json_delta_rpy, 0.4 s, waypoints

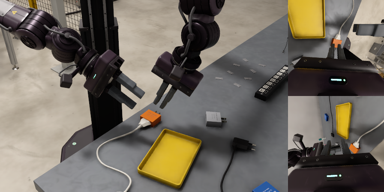R 562 72 121, 44 73 -52, -27 -44 -86, 34. L 537 143 87, -15 -36 -92, -55 -74 38, 9. Camera 1149 2 531, -82 13 -56, 16 99 0

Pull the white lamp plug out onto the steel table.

{"right": {"position": {"x": -0.2, "y": 0.0, "z": 0.1}}, "left": {"position": {"x": -26.9, "y": -7.2, "z": -20.9}, "rotation": {"roll": 12.5, "pitch": -8.9, "yaw": -9.5}, "grip": 0.60}}
